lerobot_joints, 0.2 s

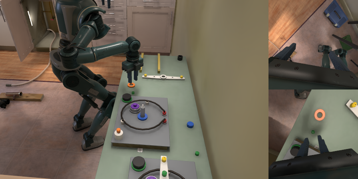R joints 102 138 -101 132 -98 93 74, 137 -495 95, 0 1 -100, 98 20 0, 30. L joints -17 113 25 106 113 -89 25, 387 402 250, 0 0 -100, 0 -100 0, 110. Torso joints 281. Base. Camera -341 -1344 741, 40 70 -59, 87 -50 0
{"right_j1.pos": 101.9, "right_j2.pos": 137.7, "right_j3.pos": -101.3, "right_j4.pos": 132.5, "right_j5.pos": -98.3, "right_j6.pos": 93.4, "right_j7.pos": 73.8, "right_grip.pos": 27, "left_j1.pos": -17.4, "left_j2.pos": 113.3, "left_j3.pos": 24.7, "left_j4.pos": 106.4, "left_j5.pos": 112.9, "left_j6.pos": -89.1, "left_j7.pos": 24.8, "left_grip.pos": 100, "t1.pos": 281.0, "forward.pos": 0.0, "left.pos": 0.0, "turn_left.pos": 0.0}

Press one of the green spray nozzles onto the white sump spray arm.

{"right_j1.pos": 101.6, "right_j2.pos": 137.9, "right_j3.pos": -105.3, "right_j4.pos": 131.5, "right_j5.pos": -100.9, "right_j6.pos": 90.0, "right_j7.pos": 73.1, "right_grip.pos": 27, "left_j1.pos": -17.4, "left_j2.pos": 113.3, "left_j3.pos": 24.7, "left_j4.pos": 106.4, "left_j5.pos": 112.9, "left_j6.pos": -89.1, "left_j7.pos": 24.8, "left_grip.pos": 100, "t1.pos": 281.0, "forward.pos": 0.0, "left.pos": 0.0, "turn_left.pos": 0.0}
